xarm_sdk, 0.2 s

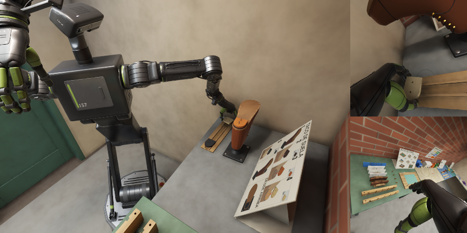R 424 35 608, 0 0 -100, 100 0 0, 96, tips 15 -12 123, 21 106 124, 4 106 125, -13 107 122, -28 104 102. L -98 693 45, 3 0 -100, -32 -95 -1, 56, tips 16 -10 125, 24 -85 125, 6 -79 125, -10 -41 57, -21 -40 52. Base. Camera 831 333 781, -82 2 -58, 9 99 -10
right.set_servo_cartesian([423.8, 35.5, 607.9, -179.9, 0.1, 90.0])
right.set_gripper_position(850)
right.move_thumb(15.0, -12.0, 123.1)
right.move_index(21.1, 105.6, 124.2)
right.move_middle(4.0, 106.3, 125.3)
right.move_ring(-12.5, 106.7, 121.6)
right.move_little(-28.1, 104.4, 102.2)
left.set_servo_cartesian([-97.8, 693.3, 45.2, -179.6, -1.6, -18.6])
left.set_gripper_position(499)
left.move_thumb(15.5, -10.4, 124.5)
left.move_index(24.4, -85.0, 125.4)
left.move_middle(5.9, -78.5, 125.2)
left.move_ring(-9.5, -40.7, 57.1)
left.move_little(-21.1, -39.6, 52.1)
base.move(0.0, 0.0, 0.0)

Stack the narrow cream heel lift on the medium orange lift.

right.set_servo_cartesian([424.2, 35.3, 607.8, -179.9, 0.1, 90.0])
left.set_servo_cartesian([-95.8, 691.4, 91.8, -179.6, -1.6, -12.6])
left.set_gripper_position(366)
left.move_thumb(16.4, -27.7, 122.6)
left.move_index(23.1, -74.7, 124.7)
left.move_middle(6.6, -72.4, 124.0)
left.move_ring(-10.5, -41.6, 56.4)
left.move_little(-21.1, -40.6, 51.4)
